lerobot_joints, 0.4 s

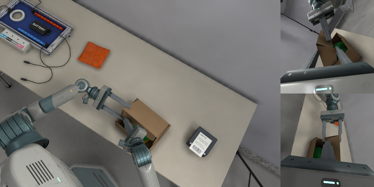R joints 25 21 -54 126 -145 64 -42, 468 111 976, 31 76 -56, 81 10 58, 0. L joints -4 30 -3 110 -78 60 -122, 498 157 965, 34 -93 -17, -63 -10 -77, 71. Torso joints 825. Base. Camera 198 -164 2209, 32 26 -91, 75 -66 8
{"right_j1.pos": 25.5, "right_j2.pos": 20.9, "right_j3.pos": -54.0, "right_j4.pos": 126.4, "right_j5.pos": -144.6, "right_j6.pos": 64.0, "right_j7.pos": -42.1, "right_grip.pos": 0, "left_j1.pos": -3.9, "left_j2.pos": 30.3, "left_j3.pos": -3.3, "left_j4.pos": 110.1, "left_j5.pos": -77.7, "left_j6.pos": 60.3, "left_j7.pos": -121.7, "left_grip.pos": 55, "t1.pos": 825.4, "forward.pos": 0.0, "left.pos": 0.0, "turn_left.pos": 0.0}

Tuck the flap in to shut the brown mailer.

{"right_j1.pos": 24.6, "right_j2.pos": 21.0, "right_j3.pos": -54.2, "right_j4.pos": 127.6, "right_j5.pos": -145.8, "right_j6.pos": 64.9, "right_j7.pos": -41.3, "right_grip.pos": 0, "left_j1.pos": 0.9, "left_j2.pos": 35.2, "left_j3.pos": -6.9, "left_j4.pos": 110.3, "left_j5.pos": -80.4, "left_j6.pos": 64.8, "left_j7.pos": -118.0, "left_grip.pos": 67, "t1.pos": 825.4, "forward.pos": -0.1, "left.pos": 0.0, "turn_left.pos": 0.0}
